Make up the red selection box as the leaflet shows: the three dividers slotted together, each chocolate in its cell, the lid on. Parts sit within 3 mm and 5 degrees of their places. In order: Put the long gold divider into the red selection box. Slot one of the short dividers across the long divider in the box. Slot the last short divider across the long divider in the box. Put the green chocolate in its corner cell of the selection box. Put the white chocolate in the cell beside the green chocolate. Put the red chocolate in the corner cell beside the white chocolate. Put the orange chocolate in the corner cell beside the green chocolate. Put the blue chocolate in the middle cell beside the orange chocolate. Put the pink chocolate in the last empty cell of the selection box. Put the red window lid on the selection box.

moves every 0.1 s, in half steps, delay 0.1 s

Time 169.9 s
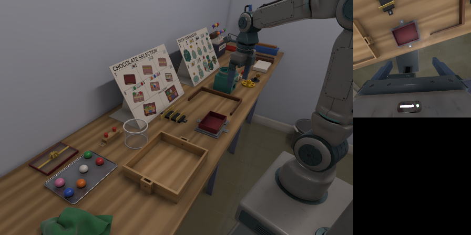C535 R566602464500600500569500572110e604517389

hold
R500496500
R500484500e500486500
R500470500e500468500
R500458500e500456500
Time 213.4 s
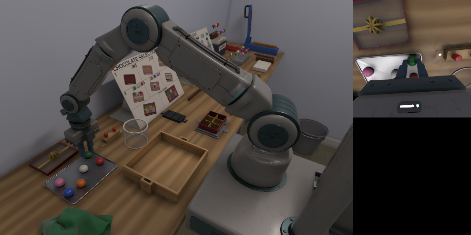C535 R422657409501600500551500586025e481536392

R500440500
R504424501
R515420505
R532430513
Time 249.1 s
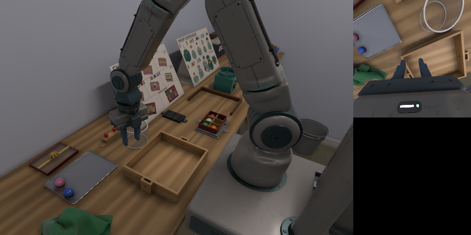C535 R465631397501600500575499566035e510501375

R413506439498490499500
R413506439500488500500
R411508438499488502500
R412512441499486502500
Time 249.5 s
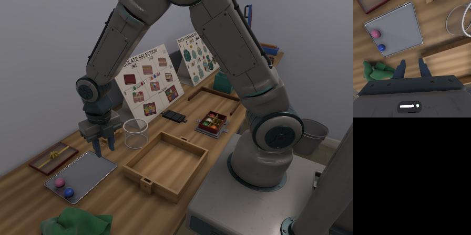C535 R443632382501600500569500572035e498509368

R414520443500486500500
R421534446500486500500
R431546449499486502500
R454556468499490502500
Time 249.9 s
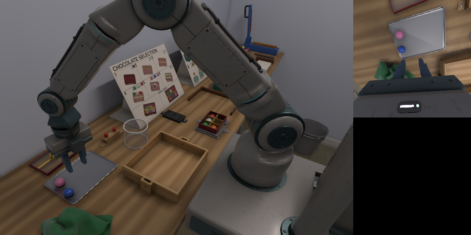C535 R428637372501600500563499578035e490517364

R475560485499492502500
R491554495
R498538499
R502520501
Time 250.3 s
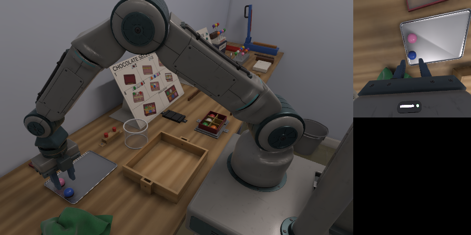C535 R421649367501600499558500582035e482527362

hold
hold
hold
R500508500
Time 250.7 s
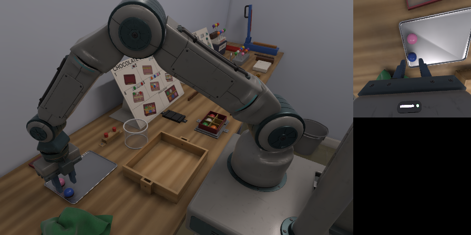C535 R421651367500600499558500582035e481528362

R500516500
R499522502
R499522502500500500497
R500520500
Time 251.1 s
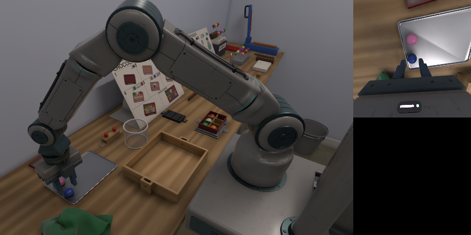C535 R421655367500600499558500582035e480530362

R498516499500500500497
R500510500
R500502500500500500497
hold
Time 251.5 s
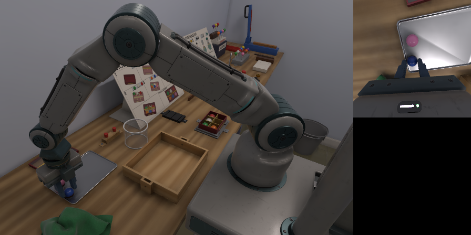C535 R421658367501600499558500582027e479533362

R500498500502500501497
hold
R500500500500500500500
hold
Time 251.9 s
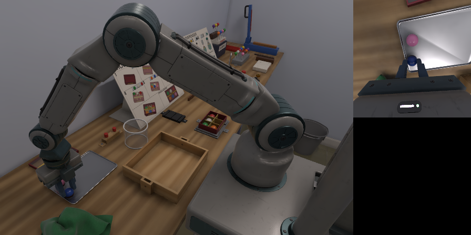C535 R421657367500600500558500582025e479532362

hold
R500486500
R500468500
R502446501
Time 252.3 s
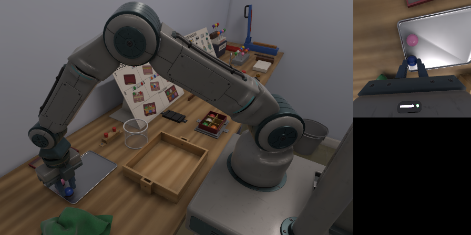C535 R421654367500600500558500582025e480530362

R504432501
R509438505
R519452513
R542460531500498500500
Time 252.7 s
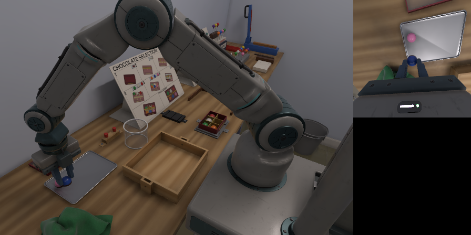C535 R422643367500600500558500582025e484524362

R562460546
R578460556
R581464559
R583468560501498498500
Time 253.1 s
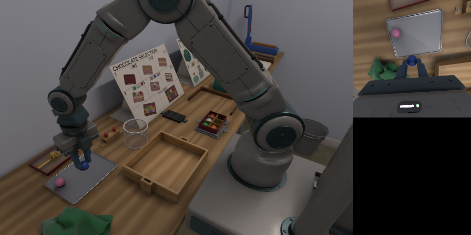C535 R436635377500600500557500582025e494513367

R585472560
R586476563
R586482563
R586486563500498500500
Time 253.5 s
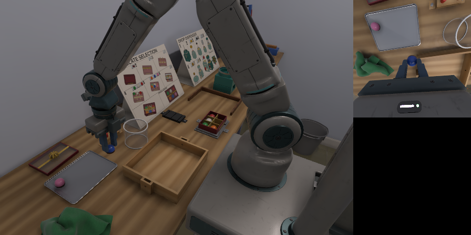C535 R453629391500600500556500583025e506503373

R586488563
R588490564501498498500
R586494565
R586498565501498498500
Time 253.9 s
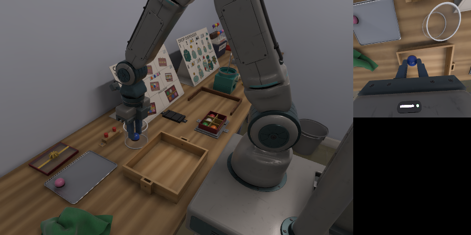C535 R472627404500600500555500584025e517497380

R588498566
R588498564
R588500564500498500500
R588502566
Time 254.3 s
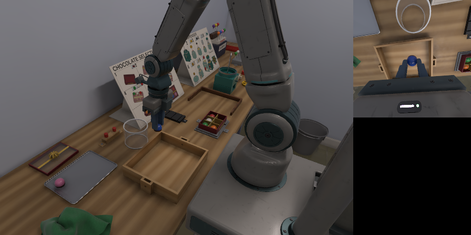C535 R490627417500600500554500584025e526495385

R588504566
R588504564
R588506564501498498500
R586506563
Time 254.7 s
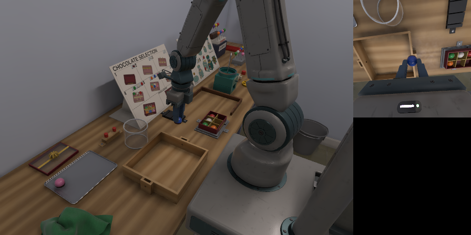C535 R509627431500600499553501585025e534494392

R586506565
R588506566500498500500
R588508564
R588510564
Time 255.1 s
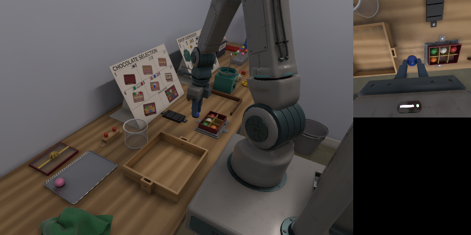C535 R527629445500600499552501585025e540495400

R586514563
R584522562503498499500
R581530561
R567542552
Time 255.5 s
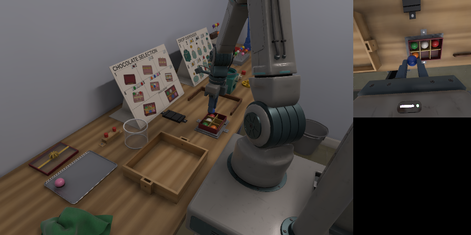C535 R545633458500600500551500586025e548498411

R550552540
R528552522
R512546508
R502542501
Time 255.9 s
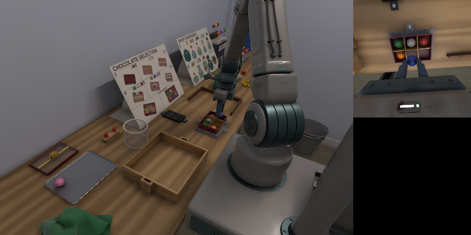C535 R554643465500600500551500586025e553506423

R498540499
R497536501
R500528500
R501516498
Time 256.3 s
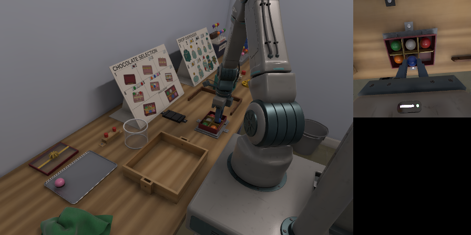C535 R554651466500600500551500586025e553511429

hold
R500500500
hold
R500500500
hold
R500500500500498500510
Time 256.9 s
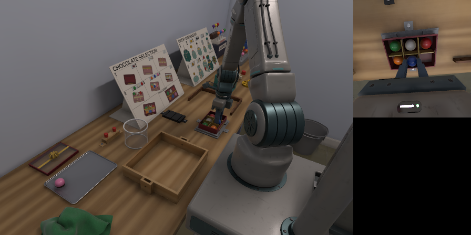C535 R554652465500600500551500586025e553513431

R500500500
hold
hold
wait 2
R500486500
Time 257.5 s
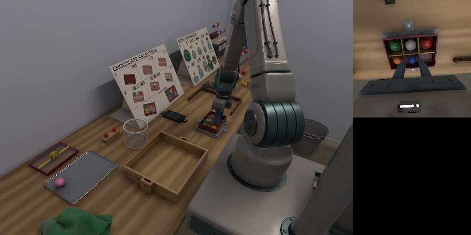C535 R554652465500600500550500586035e553513431

R498470499
R495460496
R486456491
R463454477e469466454
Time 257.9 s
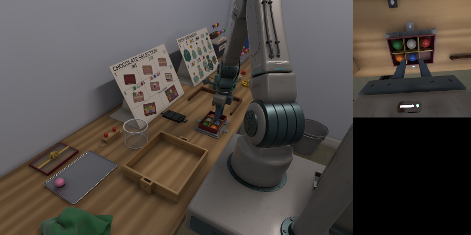C535 R553645465500600500550500586035e552507425

R441452463
R426452452
R418454449
R415460446
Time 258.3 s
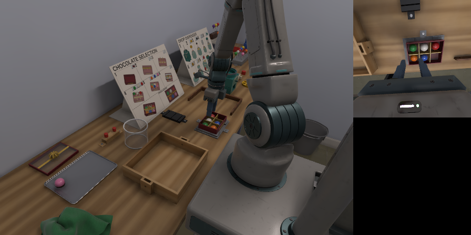C535 R541636457500600500550499586035e546501415

R411470445
R409478444
R407482443
R407488443
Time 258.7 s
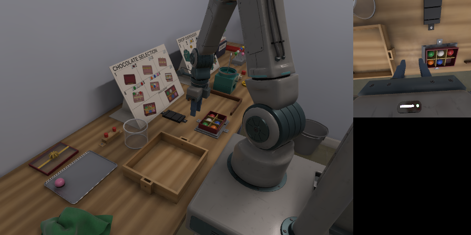C535 R522630445501600500550499586035e538496403

R407492443
R405496443
R405498443
R407500443497500501500
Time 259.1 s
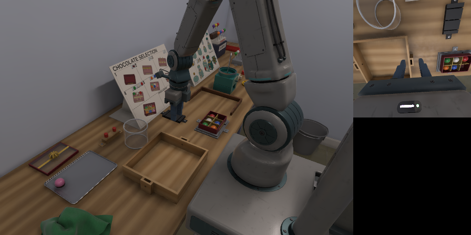C535 R502628433501600500550499586035e530495394

R407500443
R407502445
R405504443
R405504443
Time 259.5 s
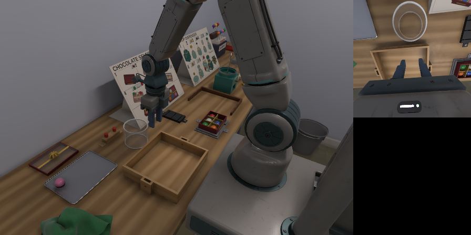C535 R483629421501600500551500586035e522497389

R407504443
R407504443
R407506443
R407506443
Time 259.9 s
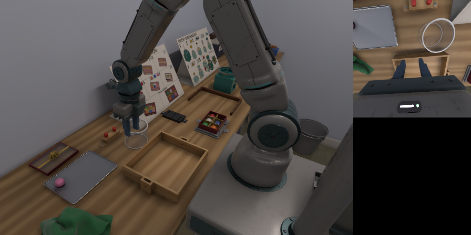C535 R463630409501600500550500586035e511501383

R407506445
R407506443
R407508443
R409510444
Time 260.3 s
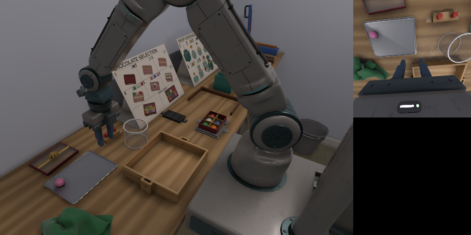C535 R443631397501600500551500586035e501507377

R409510444
R409514444
R409520444
R416532448
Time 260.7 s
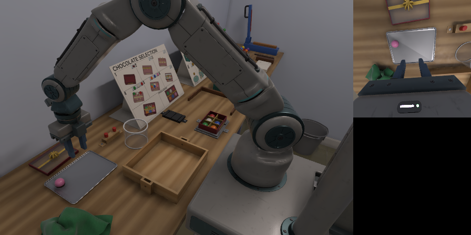C535 R424634385501600500551500586035e490517371

R429544455
R453558469
R474564485
R489554494
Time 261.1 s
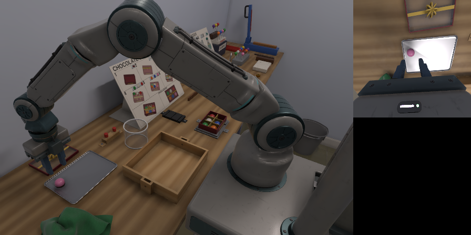C535 R411644376501600500550500586035e480530366

R498538499
R502520501
hold
hold
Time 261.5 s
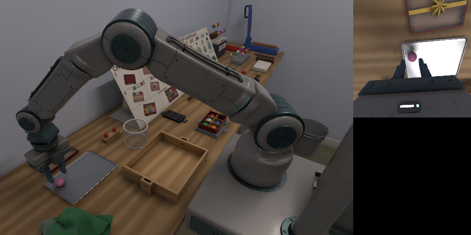C535 R410651376501600500550500586035e477536366

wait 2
R499508502
R497516501
R498522499
R500522500500500500497
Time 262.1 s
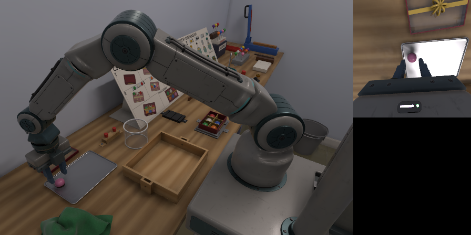C535 R410653376500600500550500586035e476537366

R502520501500500500496
R502516501
R500510500500500500497
hold
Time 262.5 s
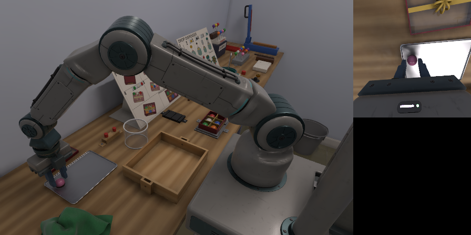C535 R410657376501600500550500586031e475539366

R500500500500500500497
hold
R500500500500500500497
hold
hold
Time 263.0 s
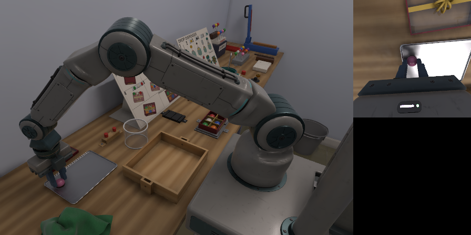C535 R410658376501600500550500586025e475540366

R502484501500500500496
R502466501500500500509
R500442500
R501424503
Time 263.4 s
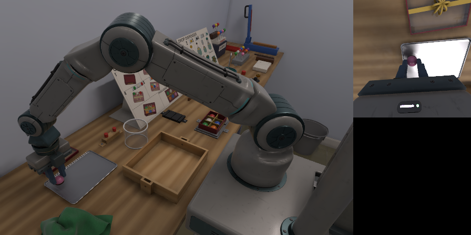C535 R410651376500600500550500586025e477536366

R512420508
R526430517
R542442531
R555452542
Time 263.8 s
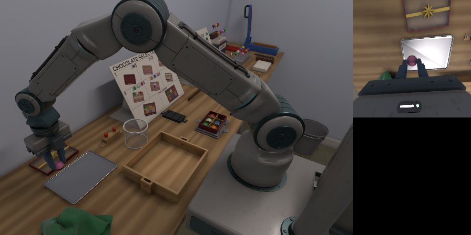C535 R414637378500600500550500586025e482527367

R573466552e547444516
R584478556
R588486557
R590488560
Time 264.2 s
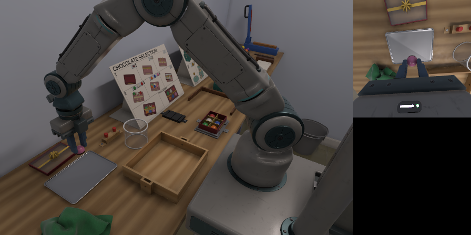C535 R432631391500600500550500586025e494513372

R591492561
R592494559
R592494559
R590494558
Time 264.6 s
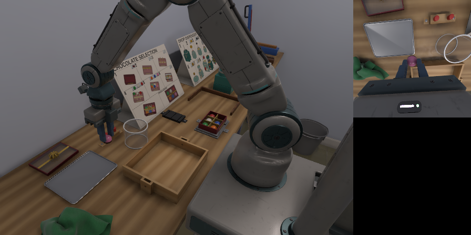C535 R451629404500600500550500586025e505505379

R590496558
R592498559
R592498559
R592498559
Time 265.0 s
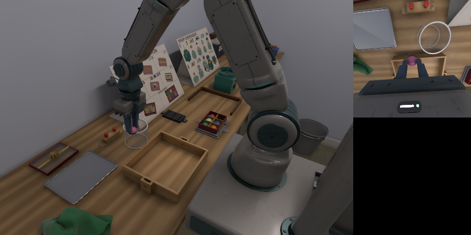C535 R468628414500600499550500586025e512501384

R592498559
R592500559
R592500559
R590500558
